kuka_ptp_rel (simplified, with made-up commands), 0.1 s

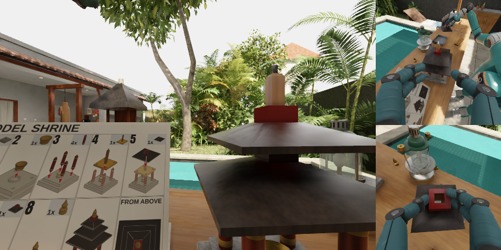R joints -18 56 78 104 -97 94 -117, 248 -671 1105, 75 -6 -66, 3 -99 12, 32, tips 0 -24 145, 12 23 146, -12 26 146. L joints 83 53 -24 100 -59 80 -111, 401 26 1281, -8 -85 -53, -100 9 0, 50, tips 0 34 145, 12 -33 147, -12 -33 147. Torso joints 481. Base. Head -18 0. Camera 194 -28 1109, 95 -31 0, -31 -95 0

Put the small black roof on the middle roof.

R: PTP_REL {A1 0.48, A2 1.11, A3 -0.24, A4 1.88, A5 2.61, A6 0.95, A7 1.22}
R: GRIP(16.8)
L: GRIP(50.0)
